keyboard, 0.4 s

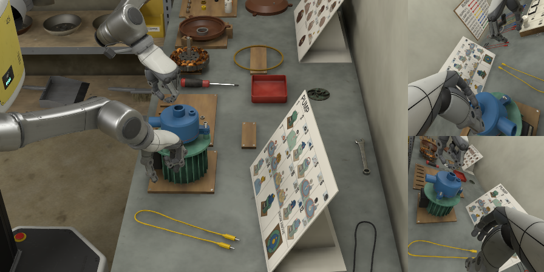R -139 1018 1251, 1 100 0, 75 0 67, 44, tips 14 21 134, 25 80 135, 6 81 135, -11 43 71. L -146 994 1531, 6 99 10, -80 -1 59, 0, tips 18 -40 123, 19 -64 124, 7 -48 68, -11 -46 61. Base. Camera 1246, -2 59 81, 100 4 0

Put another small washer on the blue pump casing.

R> s1 L> a4 f42 s51 i1 q2 l1
